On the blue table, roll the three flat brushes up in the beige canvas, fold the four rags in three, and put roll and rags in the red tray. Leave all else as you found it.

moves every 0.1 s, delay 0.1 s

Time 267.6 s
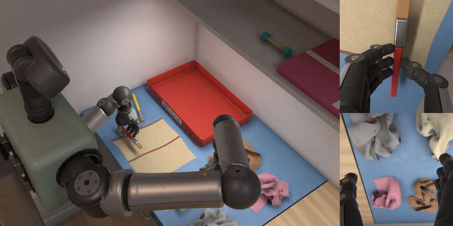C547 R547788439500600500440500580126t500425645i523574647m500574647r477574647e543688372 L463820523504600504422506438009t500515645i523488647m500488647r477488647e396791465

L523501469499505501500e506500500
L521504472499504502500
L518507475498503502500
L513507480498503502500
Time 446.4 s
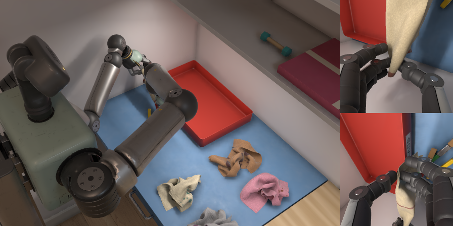C547 R508789544529585545425549455000t500493643i523522647m500511644r477522646e512698447 L473789594542586529429551452000t500506642i523478647m500488644r477479646e423779501

R495491491 L494491491
R493492489 L493492489
R492493487 L492493486
R490493484 L491494484
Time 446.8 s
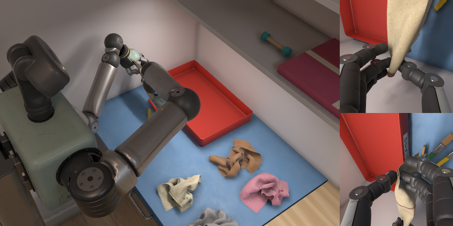C547 R505786539529584545425549455000t500493643i523522647m500511644r477522646e514696445 L470786590542586529429551452000t500506642i523478647m500488644r477479646e421781499

R489494482 L490494483
R489495481 L489495482
R488496481 L488495481
R490497484e503495496 L490497483
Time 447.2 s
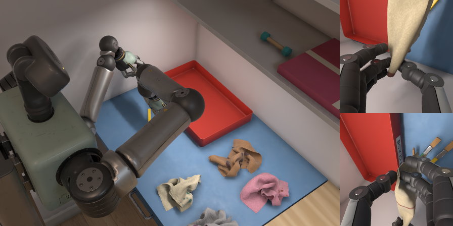C547 R500784532529584545425549455000t500493643i523522647m500511644r477522646e517694443 L465784583542586529429551452000t500506642i523478647m500488644r477479646e419783494

R493498488e502496497 L493498487
R496499493e501497498 L496499493
hold
hold
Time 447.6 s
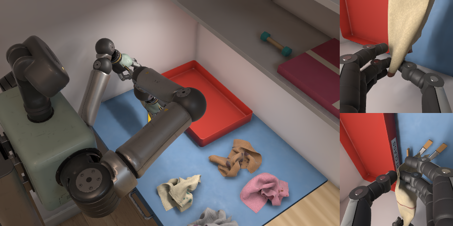C547 R499784529529584545425549455000t500493643i523522647m500511644r477522646e517692442 L463784579542586529429551452000t500506642i523478647m500488644r477479646e417784491

hold
hold
hold
hold
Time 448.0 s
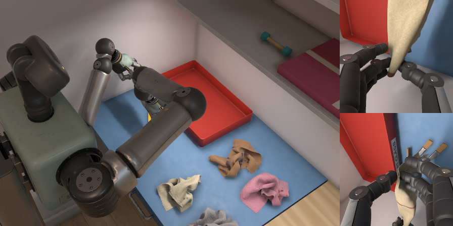C547 R499784529529585545425549455000t500493643i523522647m500511644r477522646e517692442 L463784580542586528429550451000t500506642i523478647m500488644r477479646e417784491

hold
hold
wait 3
R499500499 L500500499
Re500500501 Le496495499
